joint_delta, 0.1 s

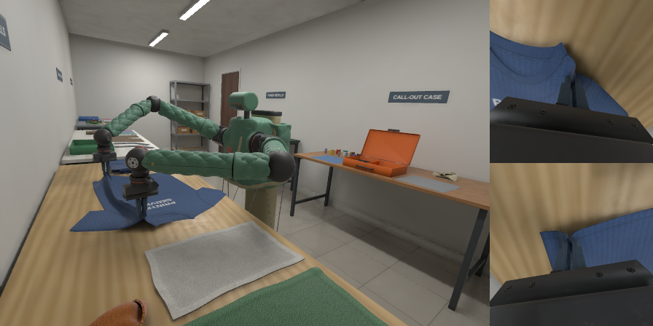R joints -57 140 44 94 114 -66 -51, 839 -307 853, 0 0 -100, -100 0 0, 6. L joints 94 50 -93 94 92 -90 -46, 840 311 852, 0 0 -100, 100 0 0, 5. Torso joints 496. Base. Camera 1086 1147 1264, -65 -72 -24, -75 66 6

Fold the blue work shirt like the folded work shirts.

R502500499499501499499499 L501501501501501499500501 T524 B500500500
